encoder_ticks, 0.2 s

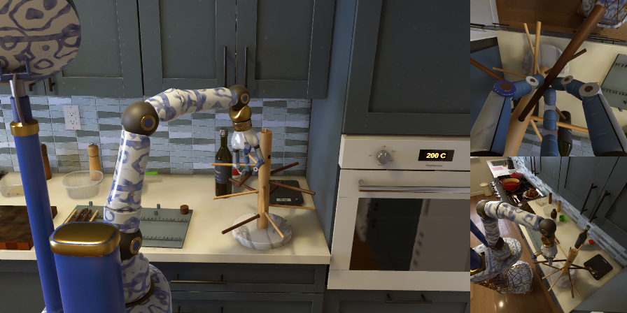R joints 26 11 -23 85 -2 78 -117, 355 -341 304, 1 -17 -99, 36 92 -15, 10, tips 0 -15 147, 8 8 145, -9 8 145. Torso joints 575. Base. Camera -969 -372 906, 92 5 -38, 6 -100 1
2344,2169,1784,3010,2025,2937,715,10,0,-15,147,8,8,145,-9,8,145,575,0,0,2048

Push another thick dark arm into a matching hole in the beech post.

2343,2174,1785,3009,2027,2933,716,0,0,-8,144,6,3,143,-7,4,143,575,0,0,2048
